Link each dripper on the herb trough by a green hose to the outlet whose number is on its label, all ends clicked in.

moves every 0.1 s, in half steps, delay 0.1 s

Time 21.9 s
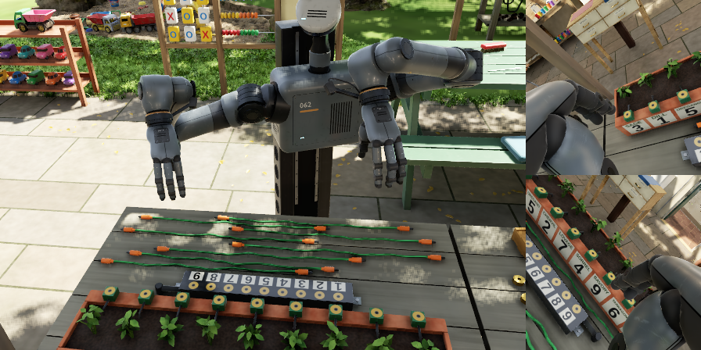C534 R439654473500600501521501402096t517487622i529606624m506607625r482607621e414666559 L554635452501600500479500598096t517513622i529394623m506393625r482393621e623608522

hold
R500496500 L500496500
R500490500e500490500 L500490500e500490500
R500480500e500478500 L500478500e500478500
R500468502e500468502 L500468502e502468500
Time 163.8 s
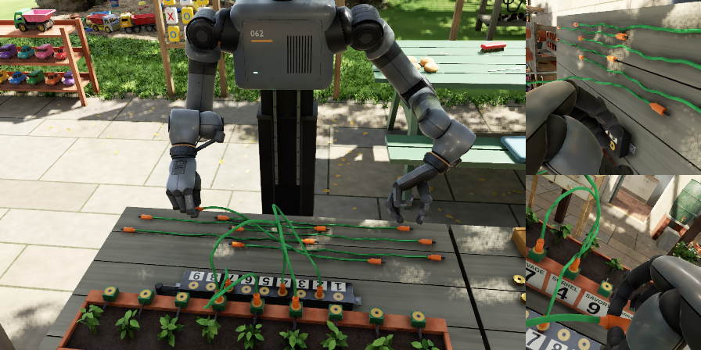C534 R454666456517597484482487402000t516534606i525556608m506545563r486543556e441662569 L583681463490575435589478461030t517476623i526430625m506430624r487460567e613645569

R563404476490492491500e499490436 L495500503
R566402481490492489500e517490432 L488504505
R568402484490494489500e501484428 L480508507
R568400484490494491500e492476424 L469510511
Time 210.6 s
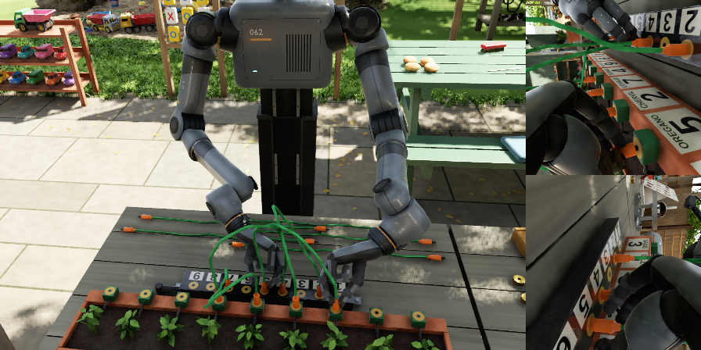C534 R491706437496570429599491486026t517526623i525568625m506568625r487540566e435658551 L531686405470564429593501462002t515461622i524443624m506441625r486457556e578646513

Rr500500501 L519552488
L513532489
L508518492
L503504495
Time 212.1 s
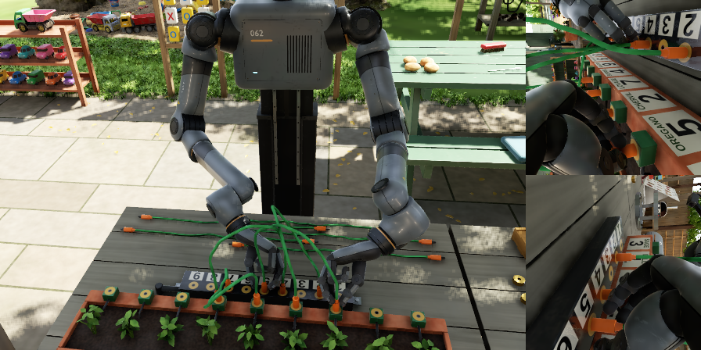C534 R492707436496571429599492486026t517526623i525568625m506568625r487540567e435658551 L531687405472566430593500463004t517462622i524442624m506441625r487458559e579647514

Lt500515501i501489500m500490500r500500506
Lt500511501i501492500r500500504
Rr500500499 Lt500504500i500498500m500498500
Lm500501500
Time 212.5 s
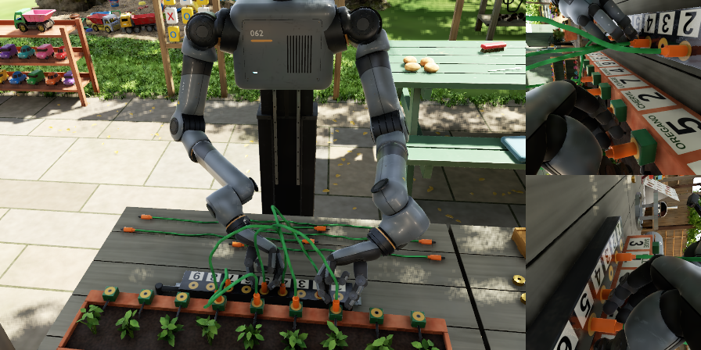C534 R492707436496571429599492486026t517526623i525568625m506568625r487540567e435658551 L531687405472566430593500463028t517476623i526431624m506431624r487460566e579647514

Lt500499500
hold
Rr500500501 L501498504
R500500500 L504496509
R501498504 L511490523
R501494511 L518482537
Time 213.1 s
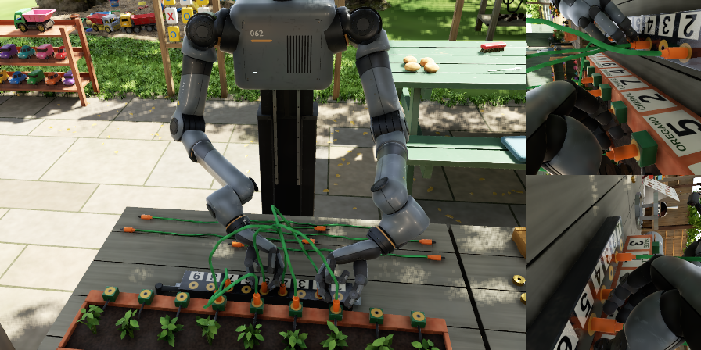C534 R492707436496571429599492486026t517526623i525568625m506568625r487540566e435658551 L531686406472566430593500463027t517475623i525431624m506432624r487460566e580647515

R503490523 L525474558e523528555
R504484536 L529466573
R505478547 L536462587
R507470555 L540458596
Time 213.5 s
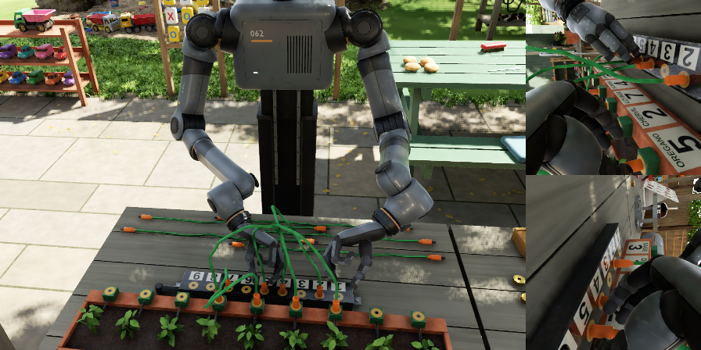C534 R492705441496571429599492486026t517526623i525568625m506568625r487540567e434659556 L536681417472566430593500463026t517475623i525431624m506432624r487460566e585653526

R509466562e504508561 L541458594
R509464562e506506561 L536462587
R508468551e502504550 L530468571
R504478536e500500533 L521478550
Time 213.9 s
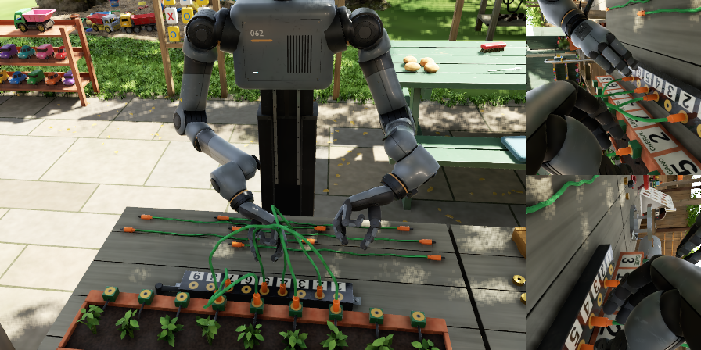C534 R494698453496571429599491486026t517526623i525568625m506568625r487540567e435660568 L544672437472565430593500463026t517475623i525431624m506432624r487460566e593656544

R502488519e502500519 L510490527
R501496506
L500500500
hold
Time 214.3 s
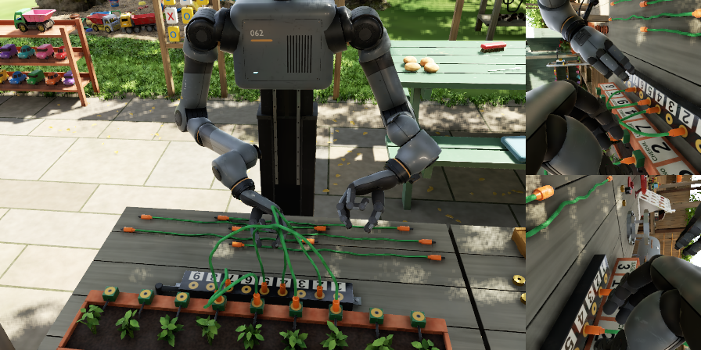C534 R495694459496571429599491486026t517526623i525568625m506568625r487540567e435661573 L547669445472566430593500463026t517475623i525431624m506432624r487460566e596656551

hold
hold
hold
R501500502 L500500500
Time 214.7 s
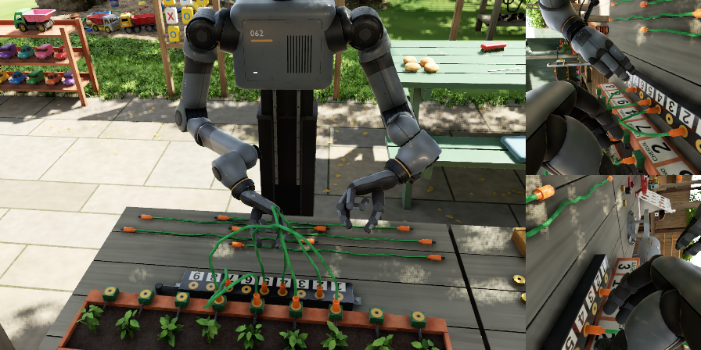C534 R495694459496571429599491486026t517526623i525568625m506568625r487540567e435661573 L547669445472566430593500463026t517475623i525431624m506432624r487460566e596656551

hold
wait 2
Lt500501501i500499501
Lt500509502i501490503m500507496
Lt500522502i502476502m500521478
